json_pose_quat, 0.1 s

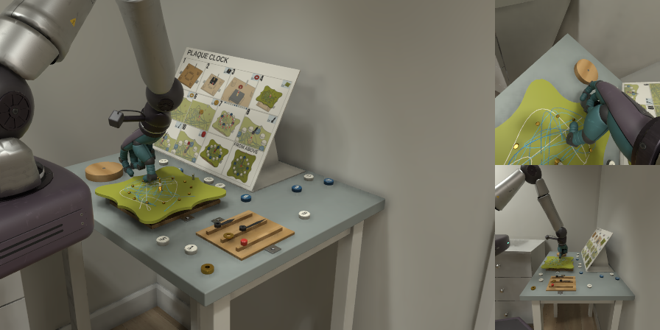R 481 197 30, -2 -10 -99, 17 98 -10, 31, tips 16 15 107, 16 79 108, 6 44 72, -10 40 63, -22 39 57. Base. Camera -263 -646 507, 75 55 -37, 59 -81 2
{"arm": {"position": [0.481, 0.197, 0.030], "rotation": [0.006, -0.086, -0.995, 0.051], "gripper": 0.031, "thumb": [0.016, 0.015, 0.107], "index": [0.016, 0.079, 0.108], "middle": [0.006, 0.044, 0.072], "ring": [-0.010, 0.040, 0.063], "little": [-0.022, 0.039, 0.057]}, "base": [0.000, 0.000, 0.000]}

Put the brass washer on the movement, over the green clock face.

{"arm": {"position": [0.480, 0.193, 0.045], "rotation": [0.007, -0.097, -0.994, 0.049], "index": [0.016, 0.079, 0.107], "middle": [0.006, 0.044, 0.073], "ring": [-0.010, 0.040, 0.065], "little": [-0.021, 0.040, 0.058]}}
